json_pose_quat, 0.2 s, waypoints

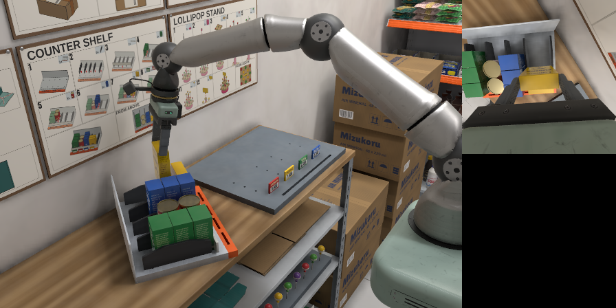R 706 204 203, 11 17 -98, 85 -52 0, 74. Base. Camera -77 885 688, 56 -69 -45, -79 -61 -3
{"arm": {"position": [0.706, 0.204, 0.203], "rotation": [0.047, -0.868, -0.487, -0.087], "gripper": 0.074}, "base": [0.000, 0.000, 0.000]}

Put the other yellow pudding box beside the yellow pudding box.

{"arm": {"position": [0.706, 0.204, 0.195], "rotation": [0.047, -0.868, -0.486, -0.088], "gripper": 0.068}}
